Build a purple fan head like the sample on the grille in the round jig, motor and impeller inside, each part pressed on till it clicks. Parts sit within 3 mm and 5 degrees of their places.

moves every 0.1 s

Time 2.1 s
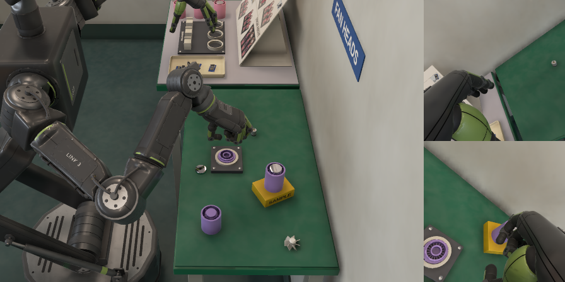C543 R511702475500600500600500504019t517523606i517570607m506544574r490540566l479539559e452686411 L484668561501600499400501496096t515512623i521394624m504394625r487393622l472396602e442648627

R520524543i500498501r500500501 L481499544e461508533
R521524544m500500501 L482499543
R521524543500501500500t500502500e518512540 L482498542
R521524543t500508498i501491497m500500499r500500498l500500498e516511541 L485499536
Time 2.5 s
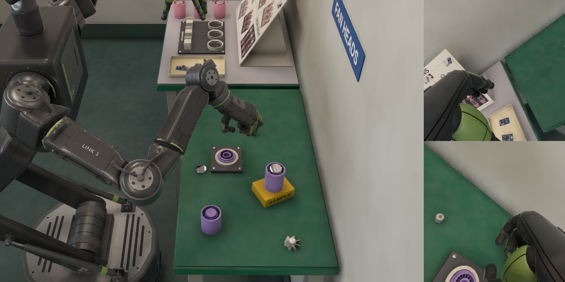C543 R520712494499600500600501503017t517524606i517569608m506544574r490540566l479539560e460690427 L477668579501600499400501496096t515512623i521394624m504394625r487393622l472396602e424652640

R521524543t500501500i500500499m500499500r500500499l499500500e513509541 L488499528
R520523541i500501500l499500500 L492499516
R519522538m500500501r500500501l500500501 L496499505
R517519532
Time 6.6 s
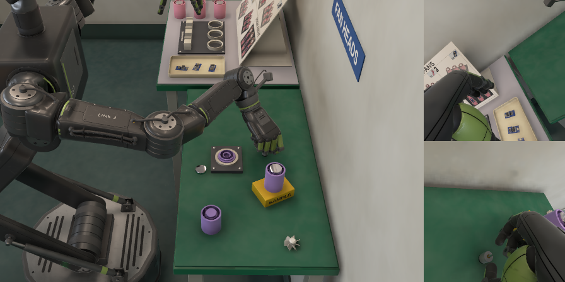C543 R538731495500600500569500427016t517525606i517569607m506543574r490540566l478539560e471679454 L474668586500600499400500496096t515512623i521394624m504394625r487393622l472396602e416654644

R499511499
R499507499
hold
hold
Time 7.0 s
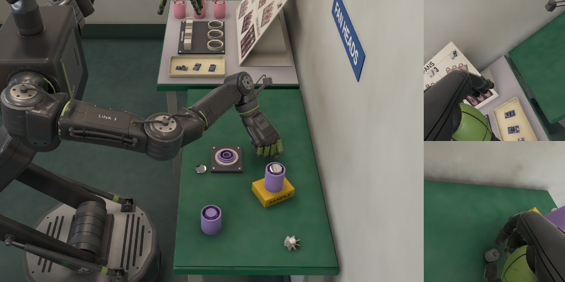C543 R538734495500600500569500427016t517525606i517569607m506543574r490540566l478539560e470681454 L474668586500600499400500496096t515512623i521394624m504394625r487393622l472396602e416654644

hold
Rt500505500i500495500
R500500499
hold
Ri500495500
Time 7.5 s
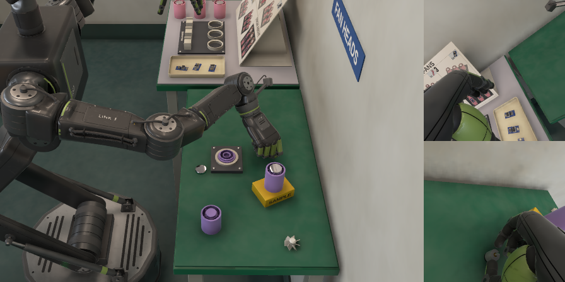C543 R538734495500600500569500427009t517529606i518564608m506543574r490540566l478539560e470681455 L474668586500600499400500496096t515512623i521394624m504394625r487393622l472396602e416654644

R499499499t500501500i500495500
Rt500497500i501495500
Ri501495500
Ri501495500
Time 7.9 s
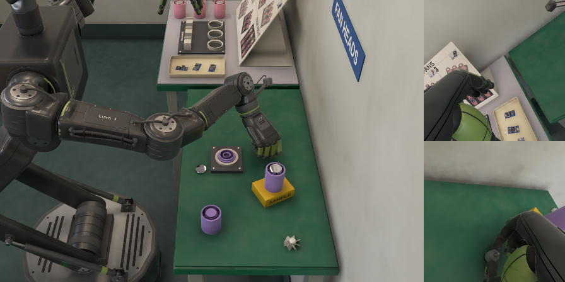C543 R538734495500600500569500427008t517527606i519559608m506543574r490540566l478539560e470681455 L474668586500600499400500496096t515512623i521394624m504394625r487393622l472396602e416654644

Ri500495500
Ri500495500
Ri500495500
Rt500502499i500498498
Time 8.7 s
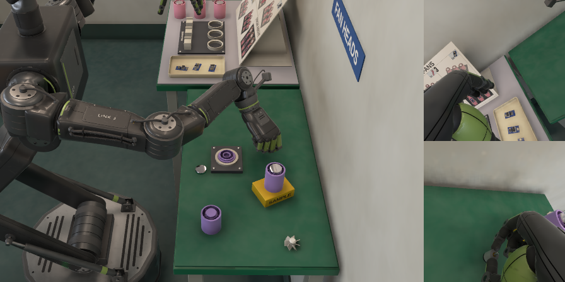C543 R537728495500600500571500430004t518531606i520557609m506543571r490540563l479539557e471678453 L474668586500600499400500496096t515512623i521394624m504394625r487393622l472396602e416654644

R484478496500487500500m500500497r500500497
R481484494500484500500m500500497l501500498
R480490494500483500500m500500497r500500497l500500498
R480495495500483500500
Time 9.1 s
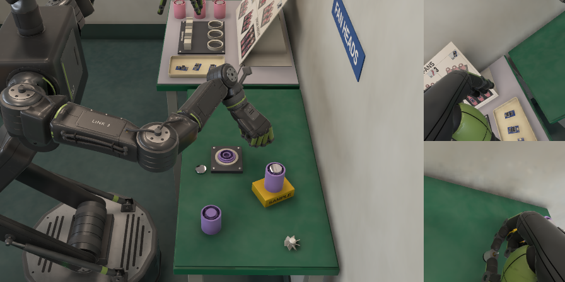C543 R529723493500600499586499448004t518532607i520557609m506544568r490540560l479540554e469676440 L474668585500600499400500496096t515512623i521394624m504394625r487393622l472396602e416654644

R480496496500483500500m500500497r500501497l500500498e492503475
R480496495501483501500
R480496495501483501500m500500497r500501498l500501498
R480495495500484500500
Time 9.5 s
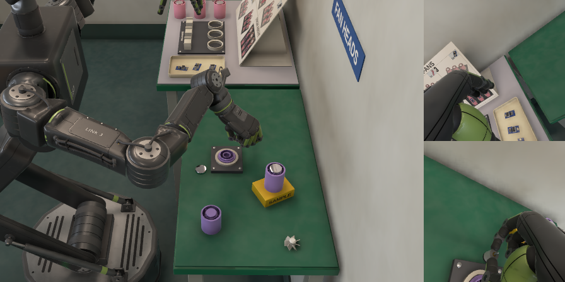C543 R520721491500600500596500472004t518532607i520557609m506544564r490541557l479540552e465676429 L474668585500600499400500496096t515512623i521394624m504394625r487393622l472396602e416654644

R480496495500484500500
R482497495500484501500m500501499r499501499l500501499
R483497495500485501500
R487501497501489500500
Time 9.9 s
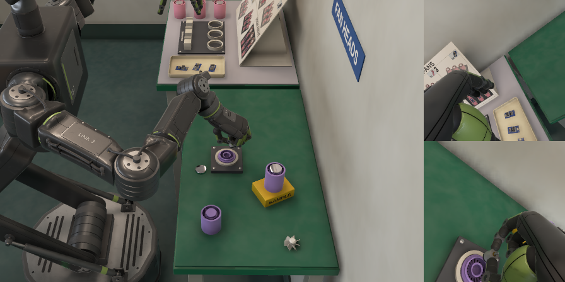C543 R513721490500600499600500494004t518532607i520557609m506544563r490542556l478541551e460675420 L474668585500600499400500496096t515512623i521394624m504394625r487393622l472396602e416654644

R491506498501493500500m500501499r500502499
R495506498
R498502499500499500500
hold
hold
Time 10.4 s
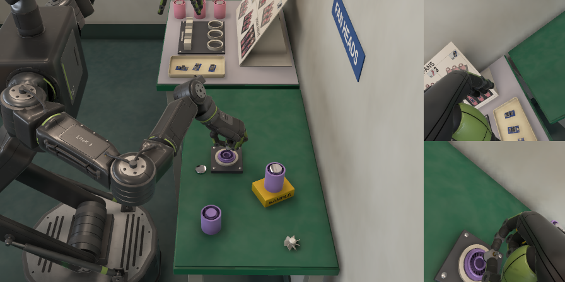C543 R512723489500600500600500498004t518532607i520557609m506545562r490543556l478542551e459676417 L474668585500600499400500496096t515512623i521394624m504394625r487393622l472396602e416654644

R497505499
R495511498499500499500
R495513498
R498510499500500499500
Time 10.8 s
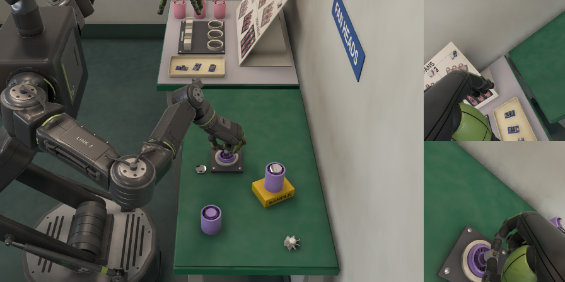C543 R510727489500600499600500498004t518532607i520557609m506545562r490543556l478542551e458678417 L474668585500600499400500496096t515512623i521394624m504394625r487393622l472396602e416654644

R499508499
R499506499
hold
hold
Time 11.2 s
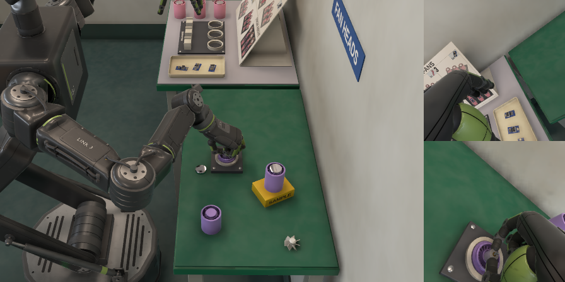C543 R510730489501600499600499498004t518532607i520557609m506545562r490543556l478542551e458680417 L474668585500600499400500496096t515512623i521394624m504394625r487393622l472396602e416654644

hold
R500502499t500508495i501485490m500499501r500500501
R499506499t501515491i503479484l501500501
R499508499t501516490i503478483m500500501
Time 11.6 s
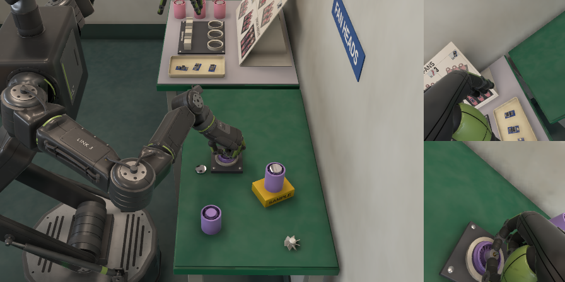C543 R511730489502600499600498498004t518532607i519557609m506544563r490543557l478541551e458680417 L474668585501600499400500496096t515512623i521394624m504394625r487393622l472396602e416654644

R498510499t502519489i504476483
R498513499m500501500r500500499l500500499
R498516499i505476484
hold
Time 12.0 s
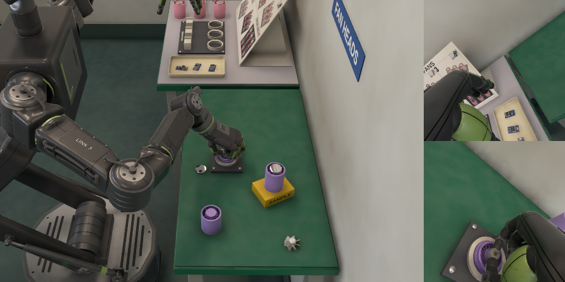C543 R511731489503600500600497498004t519532607i518557608m506545563r490543556l478541551e457681417 L473668585501600499400501496096t515512623i521394624m504394625r487393622l472396602e416654644

Rt502520488m500500499
R499509499
R499503499
R499499499
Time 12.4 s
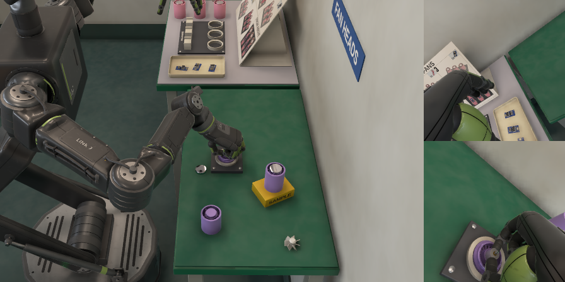C543 R511731489502600499600498498004t519532607i518557609m506545562r490543556l478541551e457680417 L474668585501600499400500496096t515512623i521394624m504394625r487393622l472396602e416654644

R498495499
R498495499
Rt501517489i505480486
Rt500512492i504484489m500500499r500501499l500501499
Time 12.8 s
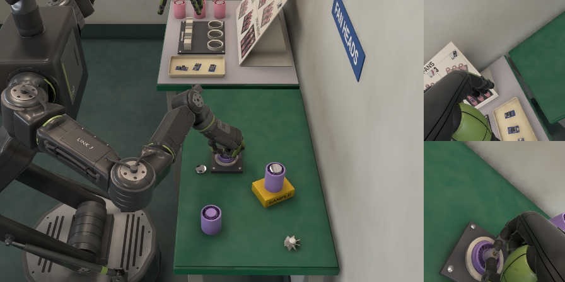C543 R510730489501600499600499498004t519532608i518557610m506545562r490543556l478541551e458680417 L474668585500600499400500496096t515512623i521394624m504394625r487393622l472396602e416654644

R499498500t500509494i503487492
hold
Rm500500501l500500501
hold
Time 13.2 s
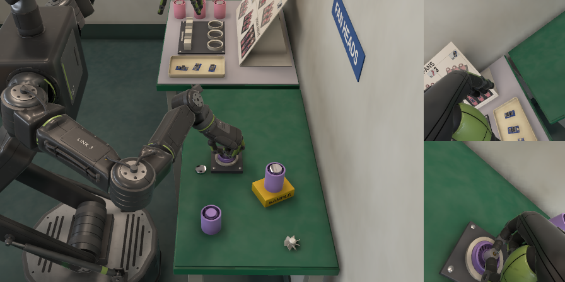C543 R510730489501600499600499498004t519532608i518557610m506545562r490544555l478542550e458680417 L474668585500600499400500496096t515512623i521394624m504394625r487393622l472396602e416654644

R499498499
R499497499
R500496499
hold
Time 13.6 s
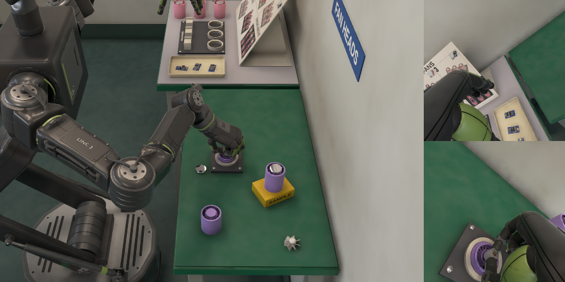C543 R510729489501600499600499498004t519532608i518557610m506545562r490544555l478542551e458679417 L474668585500600499400500496096t515512623i521394624m504394625r487393622l472396602e416654644

R499499500
hold
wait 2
R499496499
R499495499
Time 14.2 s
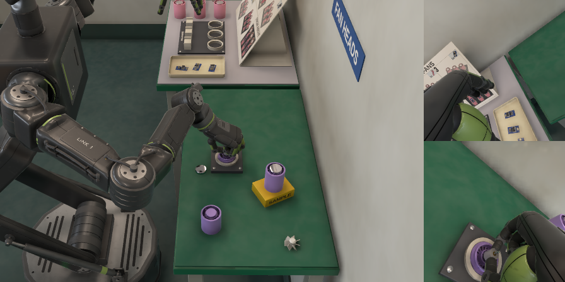C543 R510728489501600499600499498004t519532608i518557610m506545563r490544555l478542551e458679417 L474668585500600499400500496096t515512623i521394624m504394625r487393622l472396602e416654644

R500499499
R499505499
R499509500
R499509500
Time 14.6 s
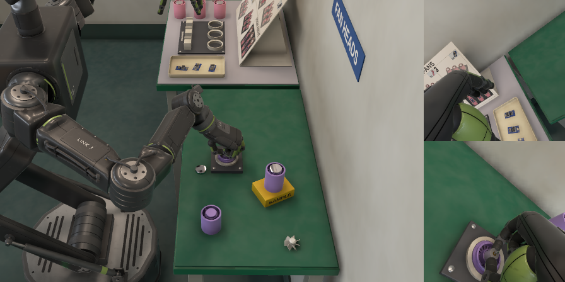C543 R510731489501600499600499498004t519532607i518557610m506545563r490544555l478542551e458680417 L474668585500600499400500496096t515512623i521394624m504394625r487393622l472396602e416654644

R499508499
R499510499t499509494i503485491r500499501
R499514499t500511493i504483489
R499517499t500514492i504481488
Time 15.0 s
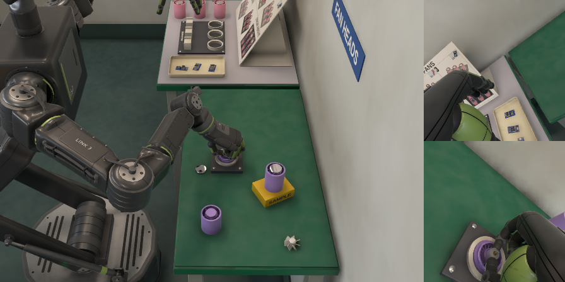C543 R510731489503600500600497498004t519532607i518557608m506545563r490543556l478542551e457681417 L473668585501600499400501496096t515512623i521394624m504394625r487393622l472396602e416654644

Rt500516491i504480488
Rt501518490i505478487
R499511499t501520488i505477485
R499505499
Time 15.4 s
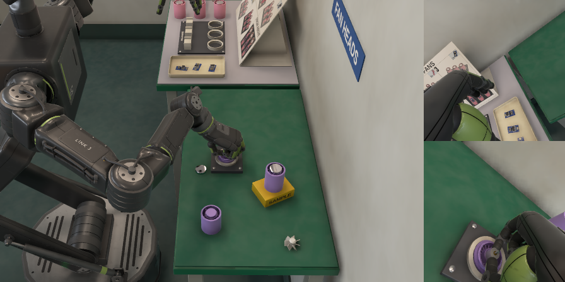C543 R510731489502600500600498498004t519532607i518557608m506545563r490543556l478542551e457681417 L473668585501600499400501496096t515512623i521394624m504394625r487393622l472396602e416654644

R499499499
R499495499
R499494500
Rt501516490i505480486r499501499
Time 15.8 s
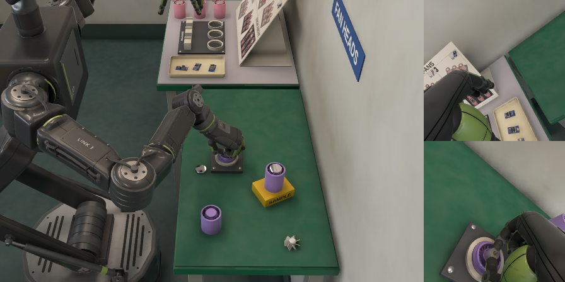C543 R510730489501600499600499498004t519532607i518557610m506545563r490543556l478542551e458680417 L474668585500600499400500496096t515512623i521394624m504394625r487393622l472396602e416654644

Rt500511493i503483490m500500499l500500499
Rt500508494i503486492
Rl501500500
R499498499
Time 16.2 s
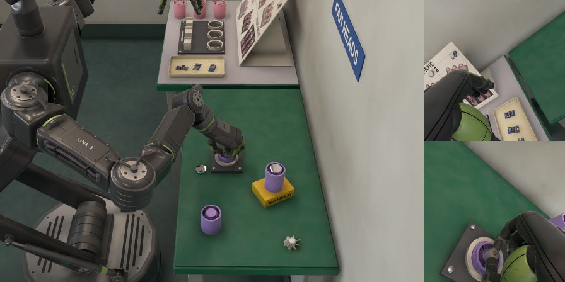C543 R510730489501600499600499498004t519532607i518557610m506545562r489544555l478542550e458679417 L474668585500600499400500496096t515512623i521394624m504394625r487393622l472396602e416654644

R499496499
hold
hold
hold
R500497499
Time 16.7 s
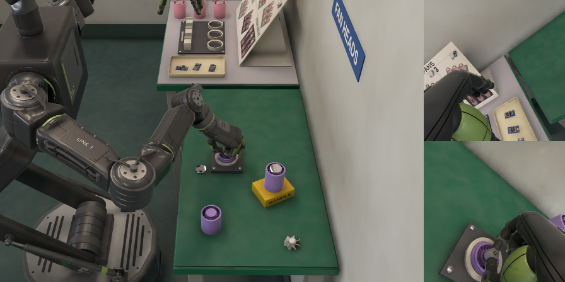C543 R510729489501600499600499498004t519532607i518557610m506545562r489544555l478542551e458679417 L474668585500600499400500496096t515512623i521394624m504394625r487393622l472396602e416654644

R500495499
R499499499
R498506500
R499510500
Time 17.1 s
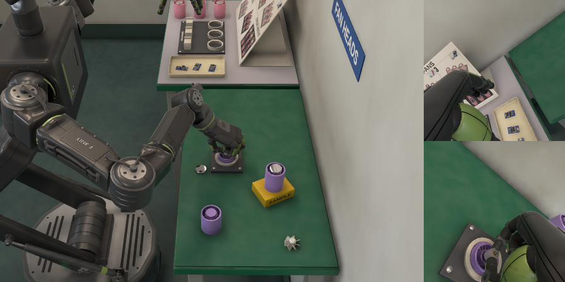C543 R510729489501600499600499498004t519532607i518557610m506545562r489544555l478542551e458679417 L474668585500600499400500496096t515512623i521394624m504394625r487393622l472396602e416654644

R499509499
R499509499
R499512499t499509494i503485491m500500501r500499500
R499516499t500512493i504483490
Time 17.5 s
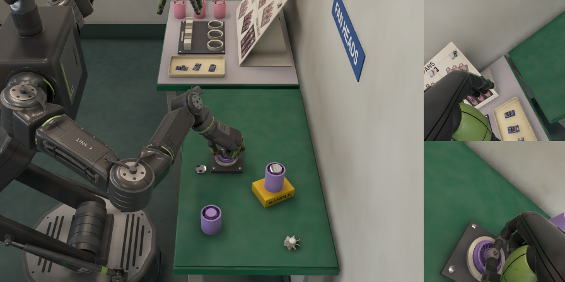C543 R510731489502600500600498498004t519532607i518557609m506545562r490544555l478542551e457680417 L473668585501600499400501496096t515512623i521394624m504394625r487393622l472396602e416654644

R499519499t500514492i504482489
R499520499t500516491i504480488
R499518499t501518490i505478487
R499512499t501520488i505476485
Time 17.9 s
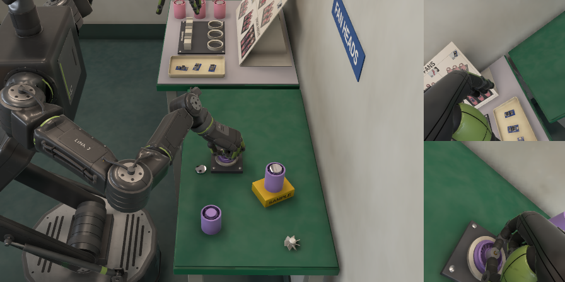C543 R510731489503600500600497498004t519532606i518558608m506545563r490543555l478542551e457681417 L473668585501600499400501496096t515512623i521394624m504394625r487393622l472396602e416654644

R499506499
R499500499
R499495499
R499494500
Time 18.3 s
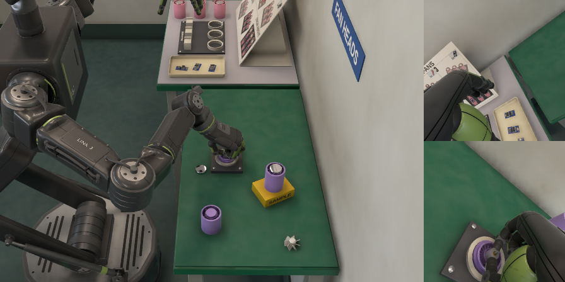C543 R511731489501600499600499498004t519532607i518557610m506545563r490543555l478542551e458680417 L474668586500600499400500496096t515512623i521394624m504394625r487393622l472396602e416654644

Rt501518488i505478484
Rt501514491i504482488m500500499r500501499
Rt500509494i503485491l500500499
Rt500508494i503486491
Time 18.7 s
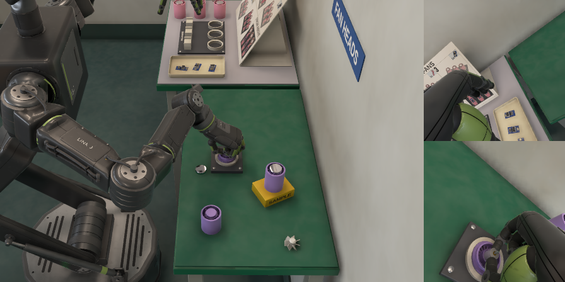C543 R510730489501600499600499498004t519532607i518557610m506545562r490544555l478542550e458679417 L474668585500600499400500496096t515512623i521394624m504394625r487393622l472396602e416654644

hold
Rm500500501r500500501l501500501
R499497499
R499496499
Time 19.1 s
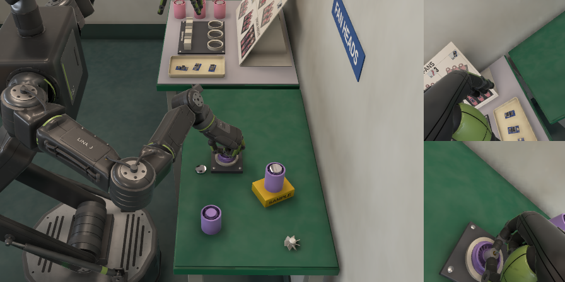C543 R510729489501600499600499498004t519532607i518557610m506545562r490544556l478542551e458679417 L474668585500600499400500496096t515512623i521394624m504394625r487393622l472396602e416654644

hold
hold
hold
R499502499
R499504499
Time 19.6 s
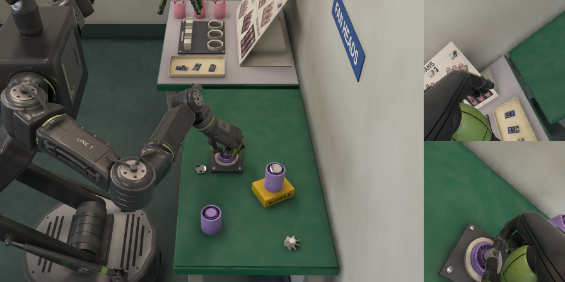C543 R510729489501600499600499498004t519532607i518557610m506545563r490544556l478542551e458679417 L474668585500600499400500496096t515512623i521394624m504394625r487393622l472396602e416654644

hold
hold
hold
Rt499504497i501492496
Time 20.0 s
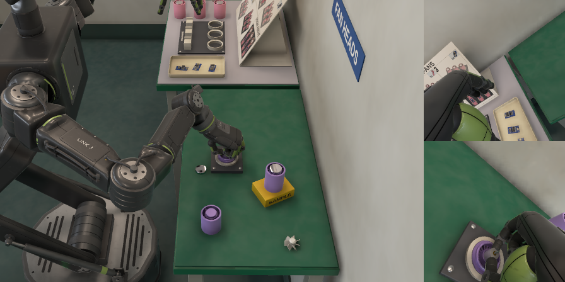C543 R510730489501600499600499498004t519532607i518557610m506545563r490544556l478542551e458680417 L474668585500600499400500496096t515512623i521394624m504394625r487393622l472396602e416654644

Rt500500501i500499500
Rt500498500i500502500
Rt500495500i500504500
Rt499493499i499509498m500499503r500499502l500499501
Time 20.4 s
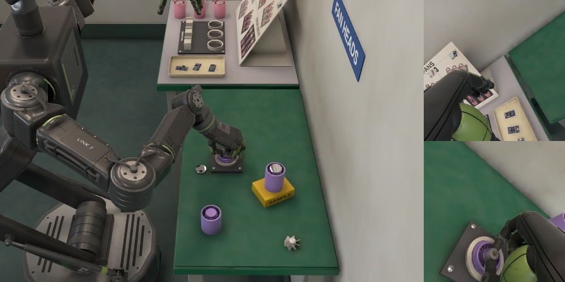C543 R510730489501600499600499498009t519529608i518560610m506545563r490544556l478542551e458680417 L474668585500600499400500496096t515512623i521394624m504394625r487393622l472396602e416654644

Ri499508497m500499506r500498505l501498505
Rt499500499i500504498r500499504l500499503
Rt499504499i500500499m500500506r500498506l501498506
Rm500500506r500500503
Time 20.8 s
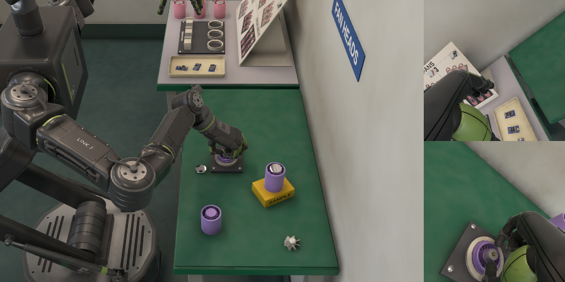C543 R510730489501600499600499498012t518527607i518566608m506544570r490541562l478540556e458680417 L474668585500600499400500496096t515512623i521394624m504394625r487393622l472396602e416654644

Rm500499505
R499498500m500500502r500500502l500500502
R499496501501500501500m500500501
R499495501m500500501
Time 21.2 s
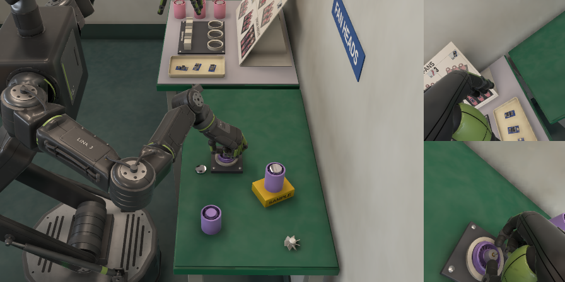C543 R510729489500600500600500498010t517529606i517566608m506544573r490541564l478539559e458679417 L474668585500600499400500496096t515512623i521394624m504394625r487393622l472396602e416654644

Rr500499501
Rr500499501
hold
Rr500500501
Rt500505500i500495500
R499500499
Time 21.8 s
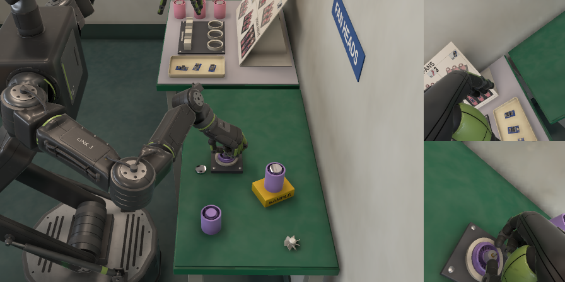C543 R510729489500600500600500498007t517531606i518564608m506543574r490540566l478539559e458679417 L474668585500600499400500496096t515512623i521394624m504394625r487393622l472396602e416654644

hold
R499500500i500495500
Rt500496500i500495500
R500500499i501495500
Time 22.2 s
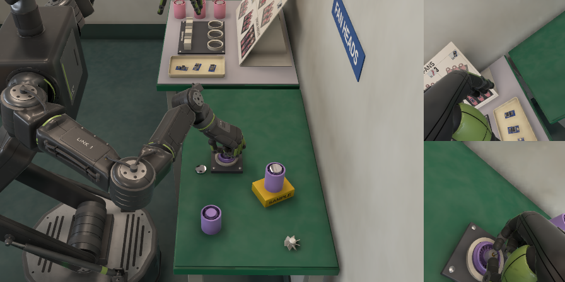C543 R510729490500600500600500498004t517531606i518559608m506543574r490541566l478539559e458679417 L474668585500600499400500496096t515512623i521394624m504394625r487393622l472396602e416654644

Rt500500499i500499499
Rt501505498i501499498m500500498r500500498l501500499
Rm500500497r500500497l501500497
Rt501505499i501497499
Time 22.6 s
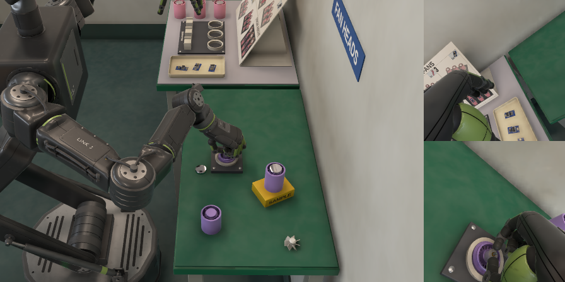C543 R510729489500600500600500498003t518533606i519559607m506543572r490540564l479539557e458679417 L474668585500600499400500496096t515512623i521394624m504394625r487393622l472396602e416654644

Ri500496499m500500497r500500497
Rm500500497r500500497l500501498
R499502500t500504498r500501498
R499505500
